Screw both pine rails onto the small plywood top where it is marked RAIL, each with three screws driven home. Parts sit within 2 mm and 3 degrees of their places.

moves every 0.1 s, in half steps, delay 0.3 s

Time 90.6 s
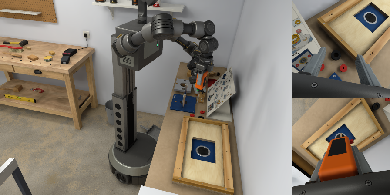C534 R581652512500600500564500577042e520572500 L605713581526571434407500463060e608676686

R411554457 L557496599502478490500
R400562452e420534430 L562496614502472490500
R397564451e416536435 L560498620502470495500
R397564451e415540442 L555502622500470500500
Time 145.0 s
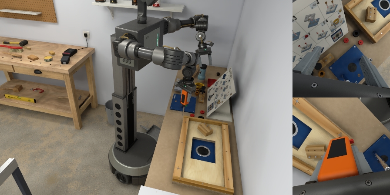C534 R568703544502600501432500573042e536610497 L616676621520586453408500462080e618618711

R480486496501474502500e487484493
Re497492499
hold
R500500500
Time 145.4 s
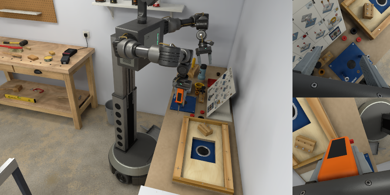C534 R559697541501600502408500540042e530604493 L615675621518587454407500464080e618616711

hold
hold
B501500500
B508500503
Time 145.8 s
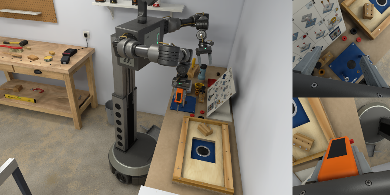C534 R559697541500600502407500535042e530603492 L615675621518587454407500464080e618616711

B521500508
B536500514
B548501519
B558501522
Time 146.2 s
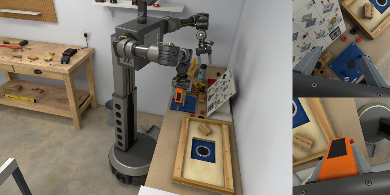C534 R559696541501600502407500535042e531603492 L615675621518587453407500464080e619616711

R510502498 B562501523
B561501522
B556501522
B546501518
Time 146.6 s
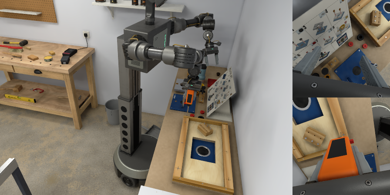C534 R579697536501600502405500531042e553603486 L631675618520587455409500459080e630616709

B533501513
R493496503 B518500507
hold
hold
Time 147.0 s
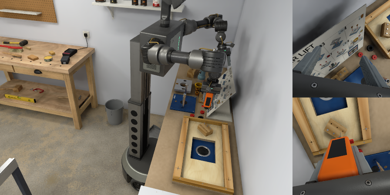C534 R603697531500600502403499526042e581603479 L651676615522587456411500455080e645616706

L490494501499500498500
hold
hold
hold
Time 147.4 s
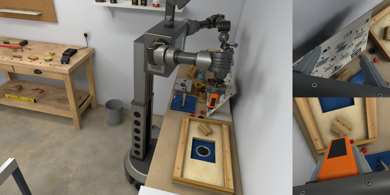C534 R610697530500600502403499524042e587603478 L657676615523587456412500453080e648616706

hold
hold
hold
hold
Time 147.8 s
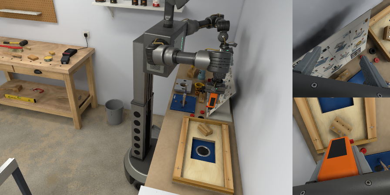C534 R609697530500600502403500524042e586603478 L656676615523587456412500453080e648616706

R514518491
R530540483
R537550478
R531544480
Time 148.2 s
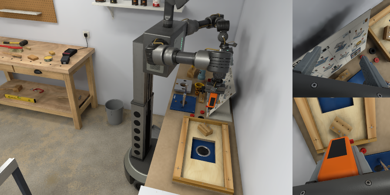C534 R609697530500600502403500524042e586603478 L655675616524587456412500453080e648616706

R517526488499500498500
R505508496
hold
hold
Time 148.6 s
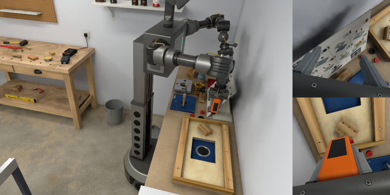C534 R615704527500600502403499524042e588610477 L656675615523587456412500453080e648616706

hold
hold
R497510499
R497522499
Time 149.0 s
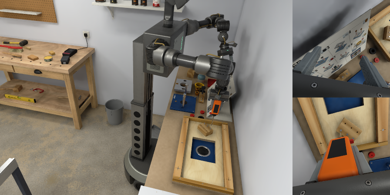C534 R616707526500600502403500524042e588611477 L656675616524587456412500453080e648616706

R497526499
R500522500
R500516500
R498514501
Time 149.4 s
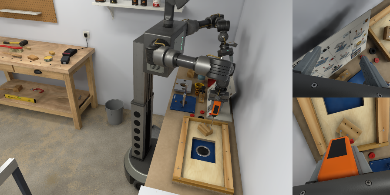C534 R616709525500600502403500524042e588613477 L656675615523587456412500453080e648616706

R498510501
R498508501
hold
hold
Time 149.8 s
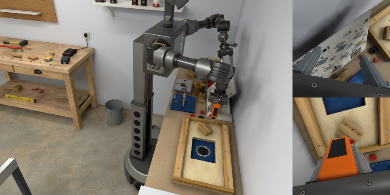C534 R616713525500600502403500524042e588616478 L656675616523587456412500453080e648616706

hold
hold
hold
R499480498
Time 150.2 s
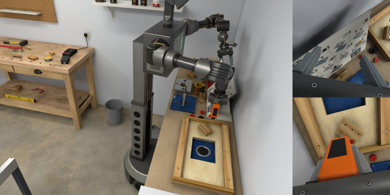C534 R616714526501600502403500524042e588617478 L656675616524587456412500453080e648616706

R499454498e496460501
R502428499
R501422496
R507434472
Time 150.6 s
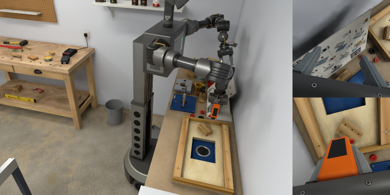C534 R616713525500600502403500524042e588616478 L656675616523587456412500453080e648616706

R518456443
R528486411
R536506394
R538518387
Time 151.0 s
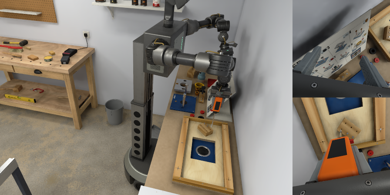C534 R616701525501600502403500524042e585605476 L656675616523587456412500453080e648616706

R540518388e477508476
R538520393499500498500e483510483
R536522400e492516490
R528526418499500498500e498522494
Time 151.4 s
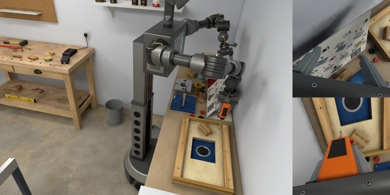C534 R623699504500600502403499524042e578606469 L656675615523587456412500453080e648616706

R521524439e502514499
R511514466
R504502488
hold
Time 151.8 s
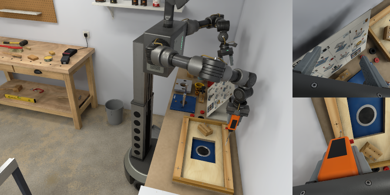C534 R630704484500600503403500524042e576609466 L656675616524587456412500453080e648616706

hold
hold
hold
hold
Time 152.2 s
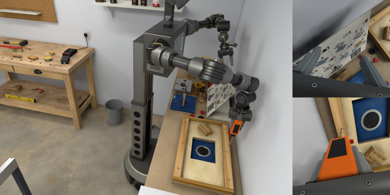C534 R632706479501600502403500524042e577610466 L656675615523587456412500453080e648616706

R501498502
R501498502
hold
hold
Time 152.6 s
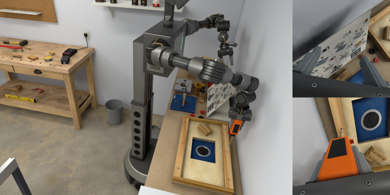C534 R632706479501600502403500524042e577610466 L656675615523587456412500453080e648616706

hold
R498512501
R498526501
R498534501
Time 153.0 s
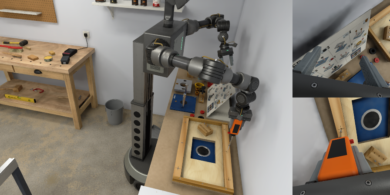C534 R632706480501600502403500524042e577610466 L656675616523587456412500453080e648616706

R500534500
R500528500
R500522500
hold
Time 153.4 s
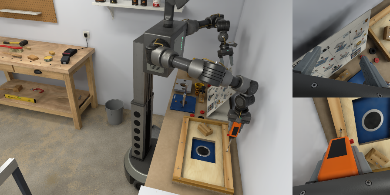C534 R632712479501600502403500524042e577613467 L656675615523587456412500453080e648616706

R498502501
hold
hold
R500500500
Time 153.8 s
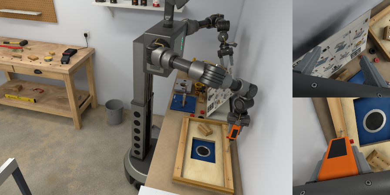C534 R632715479501600502403500524042e578616467 L656675616524587456412500453080e648616706

R500506500
R500516500
R500524500
R498528501
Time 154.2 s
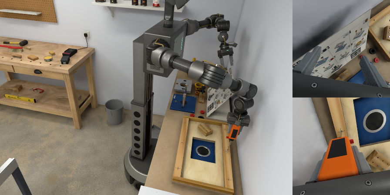C534 R632716479501600502403500524042e578616467 L656675615523587456412500453080e648616706

R499532498
hold
R500534494
R499536496
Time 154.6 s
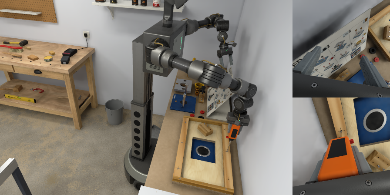C534 R632716480501600501403501524042e579617467 L655675616524586456412500453080e648616706

R499536496
hold
hold
hold
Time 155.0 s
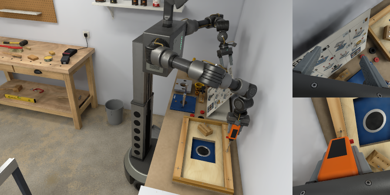C534 R632716480501600501403500524042e579617468 L655675616524586456412500453080e648616706

R501534496
R501536496
hold
hold
